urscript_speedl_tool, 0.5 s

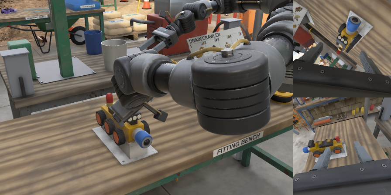R -3 342 1179, -78 43 -46, -51 0 86, 63. L -37 404 777, 0 66 75, -75 50 -44, 100. Base. Camera 1448, -1 42 91, 100 1 0

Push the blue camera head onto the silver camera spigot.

halt
